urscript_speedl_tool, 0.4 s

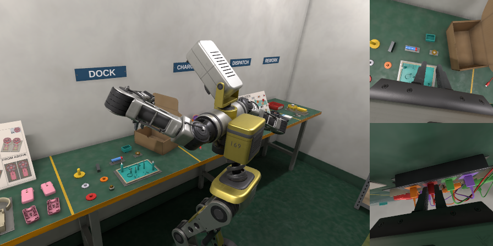R 256 672 1496, -49 61 63, -79 0 -61, 16. L -219 496 1063, -27 88 39, 82 0 58, 25. Base. Camera 1507, 2 40 92, 100 -5 0

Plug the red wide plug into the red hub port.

speedl(in_tool([-0.016, 0.000, -0.012, 0.00, 0.00, 0.00]), a=5) # right
rq_move(255) # right
speedl(in_tool([0.000, 0.000, 0.000, 0.00, 0.00, 0.00]), a=5) # left
rq_move(197) # left
set_base([0.000, 0.000, 0.000])
